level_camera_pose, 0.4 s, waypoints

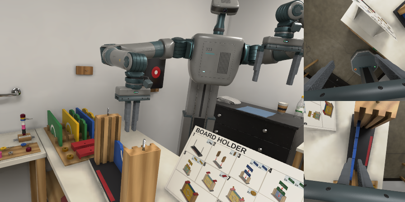R -57 294 706, 0 100 -1, -86 -1 -52, 18. L 501 55 770, 0 100 0, -100 0 6, 128. Base. Camera 551, 2 24 97, 100 -10 0
R486573427500600499414499448018 L625514442500600500400500506128 B500500500

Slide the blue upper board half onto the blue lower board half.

R476556440500600500415500447018
